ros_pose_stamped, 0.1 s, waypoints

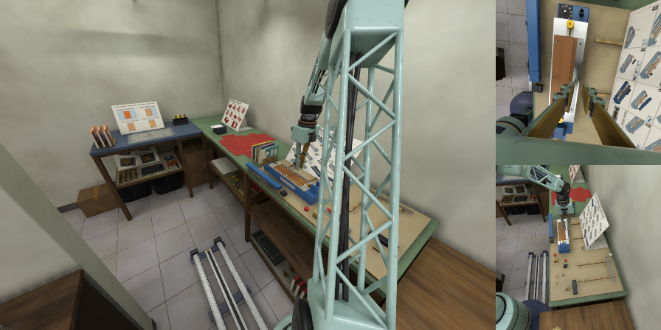R 592 -529 135, 1 0 -100, -1 -100 0, 22. Base. Camera 56 163 648, 72 -45 -53, -53 -85 0
pose: {position: {x: 0.5916, y: -0.5290, z: 0.1354}, orientation: {x: 1.000, y: -0.007, z: 0.003, w: 0.002}}
gripper: {position: 0.0217}
base: {forward: 0.0000, left: 0.0000, turn_left: 0.000}

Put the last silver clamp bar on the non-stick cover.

pose: {position: {x: 0.5374, y: -0.5703, z: 0.1651}, orientation: {x: 1.000, y: -0.002, z: 0.000, w: -0.001}}
gripper: {position: 0.0281}
base: {forward: -0.0001, left: 0.0000, turn_left: -0.001}
